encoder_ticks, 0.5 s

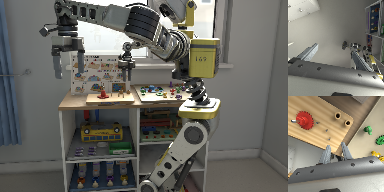R joints 101 56 -111 97 -85 77 60, 463 -293 898, 1 0 -100, -35 -94 0, 33. L joints 30 106 -16 108 108 -99 13, 309 466 1060, 0 0 -100, 0 -100 0, 110. Torso joints 387. Base. Camera -246 1175 1197, 36 -90 -24, -93 -37 1
3195,2682,784,3150,1076,2923,2732,33,2391,3253,1862,3273,3274,917,2193,110,387,0,0,2048

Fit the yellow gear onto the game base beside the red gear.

3197,3009,760,3428,959,2947,2835,33,2391,3253,1861,3273,3274,917,2193,110,387,0,0,2048
